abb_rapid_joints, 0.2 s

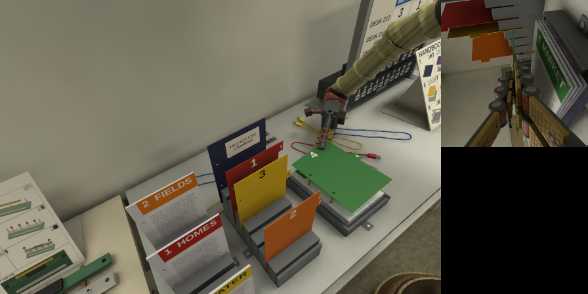R joints 7 62 23 61 58 101 123, 598 169 114, -44 89 -13, -1 -15 -99, 0. Torso joints 261. Base. Camera 304 688 630, 67 -36 -65, -58 -80 -15
MoveAbsJ [6.5,62.0,23.2,61.2,58.2,100.9,122.5], vmax, fine, tool0;
g_MoveTo 0.4;
Set_torso [261.5];
Set_base [0.0,0.0,0.0];

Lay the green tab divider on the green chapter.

MoveAbsJ [6.5,62.2,23.1,61.1,58.2,100.9,122.5], vmax, fine, tool0;
g_MoveTo 0.0;
Set_base [0.0,-0.1,0.0];
